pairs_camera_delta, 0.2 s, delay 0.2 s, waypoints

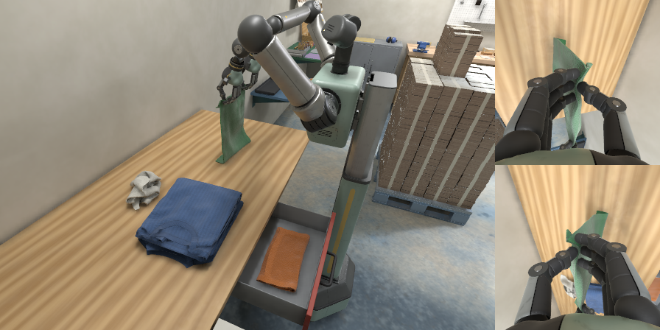R -15 -396 1419, -31 72 62, 88 47 -11, 2, tips 0 -8 143, 23 5 144, 0 12 147, -23 5 144. L -95 -291 1258, -31 72 62, -87 -48 12, 3, tips 0 8 143, 23 -6 144, 0 -12 147, -23 -7 145. Base. Camera 1635, 3 -83 -55

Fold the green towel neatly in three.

R: position x=+42 y=-29 z=-44 rotation rx=-0.8 ry=+1.1 rz=-1.6 grip=-2 thumb thumb_x=+0 thumb_y=+9 thumb_z=-4 index index_x=+0 index_y=-1 index_z=+0 middle middle_x=+0 middle_y=-9 middle_z=-3 ring ring_x=+0 ring_y=-1 ring_z=+0 | L: position x=+42 y=-38 z=-49 rotation rx=-0.6 ry=+1.3 rz=-1.7 grip=-3 thumb thumb_x=+0 thumb_y=-9 thumb_z=-4 index index_x=+0 index_y=+0 index_z=+0 middle middle_x=+0 middle_y=+9 middle_z=-3 ring ring_x=+0 ring_y=+1 ring_z=-1 | base forward=+0 left=+0 turn_left=+0.0
